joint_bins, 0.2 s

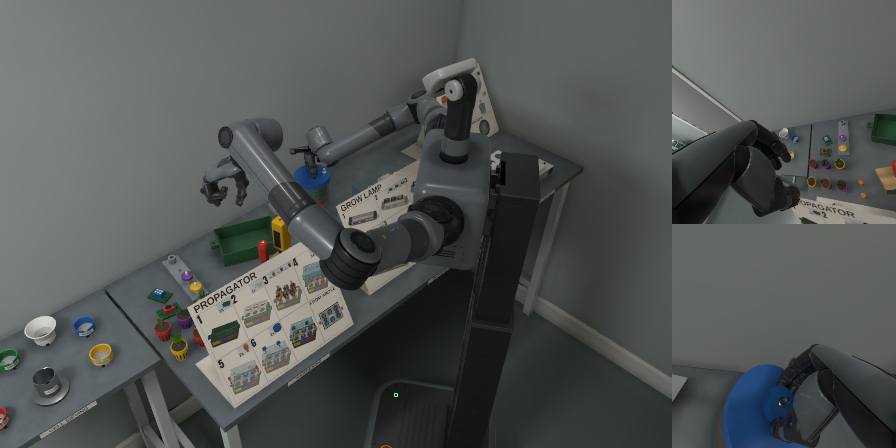R joints 24 76 -48 103 35 -78 110, 541 -479 129, 1 -1 -100, 37 -93 1, 34, tips 11 15 123, 25 66 125, 6 65 124, -13 42 57. L joints 100 87 -70 101 -88 79 -142, 547 212 512, 0 0 -100, -100 -1 0, 33, tips 17 -22 124, 26 -72 125, 6 -71 124, -13 -40 67. Torso joints 797. Base. Camera 47 1256 1366, 18 -75 -64, -98 -22 -1

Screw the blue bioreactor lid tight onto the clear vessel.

141 103 133 106 137 82 167 52 128 128 128 128 128 128 128 128 128 128 128 128 128 128 128 128 128 128 128 87 128 128 128 128 128 128 128 128 128 128 128 128 128 128 128 128
